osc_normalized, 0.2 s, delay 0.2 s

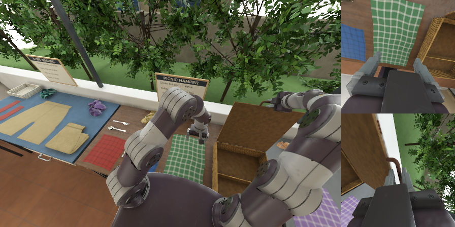R 627 -409 510, 69 1 -72, 72 0 69, 22. L 412 -42 302, 0 0 -100, 0 -100 0, 94. Base. Head 15 48. Camera 19 18 958, 64 17 -74, 26 -97 0

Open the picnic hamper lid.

[0.034, 0.000, -0.014, 0.003, 0.108, -0.002, 0.44, 0.000, 0.000, 0.000, 0.000, 0.000, 0.000, -1.00, 0.000, 0.000, 0.000, 0.000, 0.000]
